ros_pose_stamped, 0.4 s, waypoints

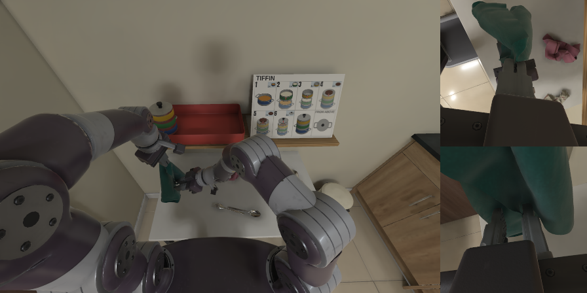R 376 181 301, 7 83 -55, 100 -9 -1, 22. L 360 194 494, 21 0 -98, 88 -42 19, 2. Base. Head 0 48. Camera 20 1 950, 67 0 -74, 0 -100 0
right_pose: {position: {x: 0.3760, y: 0.1810, z: 0.3014}, orientation: {x: -0.651, y: -0.594, z: -0.346, w: 0.321}}
right_gripper: {position: 0.0224}
left_pose: {position: {x: 0.3600, y: 0.1942, z: 0.4936}, orientation: {x: 0.839, y: 0.533, z: 0.091, w: 0.056}}
left_gripper: {position: 0.0017}
base: {forward: 0.0000, left: 0.0000, turn_left: 0.000}
head: {pan: -0.001, tilt: 0.838}

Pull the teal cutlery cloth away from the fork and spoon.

right_pose: {position: {x: 0.3765, y: 0.1813, z: 0.3015}, orientation: {x: -0.651, y: -0.594, z: -0.347, w: 0.321}}
left_pose: {position: {x: 0.3599, y: 0.1941, z: 0.4937}, orientation: {x: 0.839, y: 0.534, z: 0.091, w: 0.056}}
left_gripper: {position: 0.0000}
